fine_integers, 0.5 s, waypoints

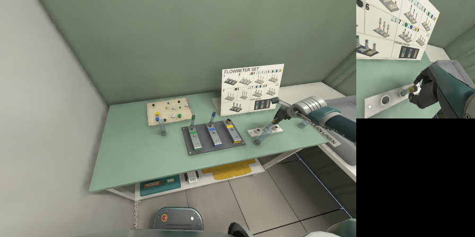R 559 -540 958, 0 0 -100, 84 -54 0, 14, tips 15 27 124, 15 68 125, 7 44 74, -10 40 66, -22 39 59. Base. Camera 130 -5 1477, 64 1 -77, 2 -100 0
55889,-53977,95765,27556,15034,-8,1406,1516,2683,12399,1487,6789,12503,655,4390,7370,-992,4036,6615,-2167,3897,5914,0,0,0

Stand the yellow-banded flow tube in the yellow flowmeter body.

55903,-53980,95566,27524,15002,24,543,1529,3243,12399,1604,6054,12511,650,4392,7382,-997,4015,6590,-2132,3894,5863,0,1,6
